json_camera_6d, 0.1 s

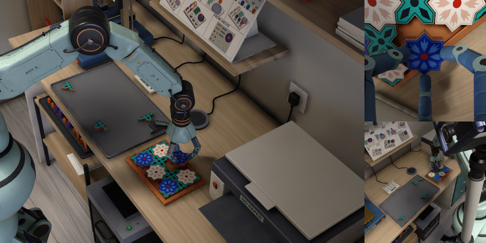R -5 108 1814, -2 73 68, 62 -52 58, 44, tips 0 -30 146, 27 15 146, -26 15 146. Base. Camera 1372, 3 -73 -68
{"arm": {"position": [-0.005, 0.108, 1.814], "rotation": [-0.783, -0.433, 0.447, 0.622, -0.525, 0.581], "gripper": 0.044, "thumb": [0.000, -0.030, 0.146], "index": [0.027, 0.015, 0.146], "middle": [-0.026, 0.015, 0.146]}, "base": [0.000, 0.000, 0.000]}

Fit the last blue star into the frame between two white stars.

{"arm": {"position": [-0.006, 0.112, 1.819], "rotation": [-0.783, -0.432, 0.447, 0.622, -0.525, 0.581], "gripper": 0.030, "thumb": [0.000, -0.025, 0.145], "index": [0.020, 0.011, 0.144], "middle": [-0.018, 0.011, 0.144]}, "base": [0.000, 0.000, 0.000]}
